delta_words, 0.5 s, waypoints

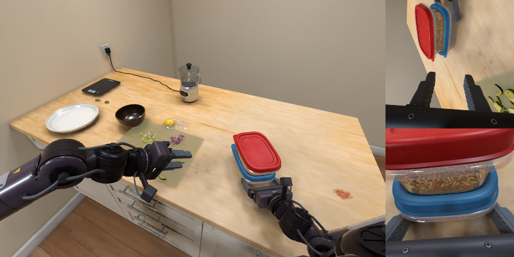R 251 580 356, -12 43 89, 99 0 13, 107. L -30 405 316, 71 53 46, -56 82 -8, 42. Camera 595, 0 66 75, 100 0 0

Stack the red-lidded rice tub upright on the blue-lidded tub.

R left 1 tipaway 0 close 8 L right 0
